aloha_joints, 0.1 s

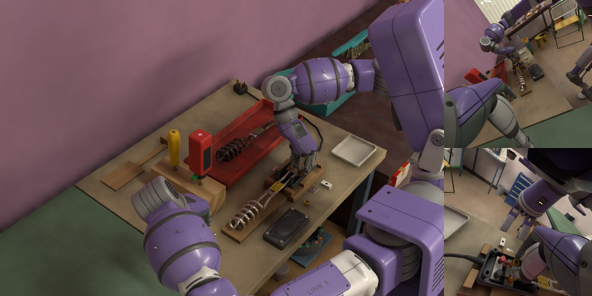R joints 119 27 -95 80 124 -101 -116, 455 -90 904, -1 2 -100, -99 16 1, 9, tips 15 30 124, 15 65 126, 7 44 71, -10 40 65. L joints 110 82 -71 102 121 -78 -58, 435 324 983, 1 0 -100, -23 97 0, 66, tips 15 8 124, 16 -102 125, 6 -43 74, -10 -40 66. Torso joints 373. Base. Camera -154 909 1926, 51 -57 -64, -74 -68 2
[1.926, 1.433, -1.235, 1.782, 2.120, -1.369, -1.011, 0.69, 0.015, 0.008, 0.124, 0.016, -0.102, 0.125, 0.006, -0.043, 0.074, -0.010, -0.040, 0.066, 2.084, 0.472, -1.657, 1.401, 2.162, -1.762, -2.028, 0.10, 0.015, 0.030, 0.124, 0.015, 0.065, 0.126, 0.007, 0.044, 0.071, -0.010, 0.040, 0.065, 0.373, 0.000, 0.000, 0.000]

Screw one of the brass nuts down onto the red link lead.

[1.926, 1.432, -1.235, 1.781, 2.119, -1.370, -1.012, 0.68, 0.015, 0.008, 0.124, 0.016, -0.102, 0.125, 0.006, -0.044, 0.074, -0.010, -0.040, 0.066, 2.175, 0.358, -1.796, 1.393, 2.116, -1.861, -2.383, 0.11, 0.014, 0.030, 0.124, 0.015, 0.064, 0.126, 0.007, 0.044, 0.072, -0.010, 0.040, 0.065, 0.373, 0.000, 0.000, 0.000]
